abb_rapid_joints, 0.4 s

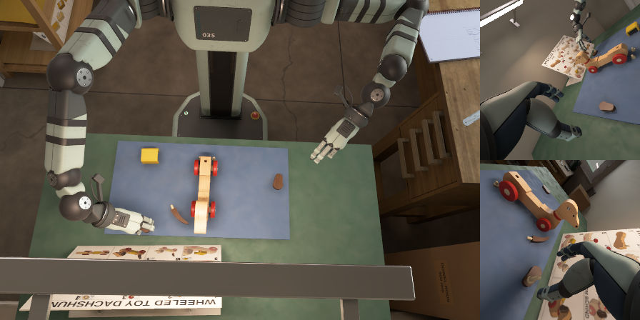R joints 105 24 16 53 -27 -52 -75, 613 -222 96, 1 0 -100, 22 98 1, 68, tips 13 -1 105, 20 79 105, 5 80 105, -8 34 55. L joints 110 100 72 129 37 -8 -96, 420 285 187, 26 -23 -94, -72 60 -35, 62, tips 13 -2 105, 20 -77 105, 5 -76 105, -8 -34 55. Torso joints 790. Base. Camera 752 6 1065, -32 6 -95, -1 100 6
T_ROB_R: MoveAbsJ [104.6,23.7,16.1,52.6,-26.6,-52.2,-74.8], vmax, fine, tool0;
T_ROB_R: g_MoveTo 68.2;
T_ROB_R: Set_thumb [12.8,-1.0,104.5];
T_ROB_R: Set_index [20.1,79.5,105.5];
T_ROB_R: Set_middle [5.5,80.0,105.5];
T_ROB_R: Set_ring [-8.3,34.1,55.1];
T_ROB_L: MoveAbsJ [109.7,99.6,72.4,129.2,36.7,-7.8,-96.1], vmax, fine, tool0;
T_ROB_L: g_MoveTo 61.9;
T_ROB_L: Set_thumb [12.6,-1.9,104.5];
T_ROB_L: Set_index [20.2,-76.5,105.4];
T_ROB_L: Set_middle [5.3,-76.2,105.1];
T_ROB_L: Set_ring [-8.4,-34.0,55.2];
Set_torso [790.2];
Set_base [0.0,0.0,0.0];

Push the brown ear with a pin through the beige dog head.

T_ROB_R: MoveAbsJ [99.3,22.8,16.1,52.6,-25.2,-44.8,-73.6], vmax, fine, tool0;
T_ROB_R: g_MoveTo 60.5;
T_ROB_R: Set_thumb [13.0,6.2,104.7];
T_ROB_R: Set_index [20.1,76.9,105.5];
T_ROB_R: Set_middle [5.5,77.5,105.5];
T_ROB_R: Set_ring [-8.2,33.1,55.0];
T_ROB_L: MoveAbsJ [109.7,99.6,72.4,129.3,36.7,-7.8,-96.1], vmax, fine, tool0;
T_ROB_L: g_MoveTo 62.2;
T_ROB_L: Set_thumb [12.6,-2.2,104.5];
T_ROB_L: Set_index [20.2,-76.7,105.3];
T_ROB_L: Set_middle [5.3,-76.4,105.1];
T_ROB_L: Set_ring [-8.3,-34.1,54.6];
Set_base [0.1,-0.1,0.0];
